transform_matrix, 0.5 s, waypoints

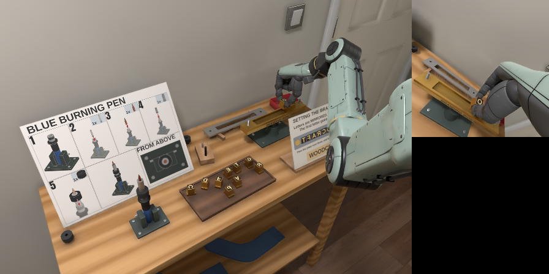R 723 -183 967, 12 6 -99, 94 31 13, 5, tips 19 38 148, 22 70 151, 8 54 76, -14 51 68. Base. Camera -63 294 1532, 75 -19 -63, -26 -96 -2
matrix: -0.313 0.942 0.119 0.723 0.949 0.308 0.061 -0.183 0.021 0.132 -0.991 0.967; gripper: 0.005; thumb: 0.019 0.038 0.148; index: 0.022 0.070 0.151; middle: 0.008 0.054 0.076; ring: -0.014 0.051 0.068
base: 0.000 0.000 0.000

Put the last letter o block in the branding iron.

matrix: -0.243 0.960 0.142 0.734 0.970 0.239 0.046 -0.191 0.010 0.149 -0.989 0.947; gripper: 0.000; thumb: 0.021 0.053 0.144; index: 0.024 0.055 0.145
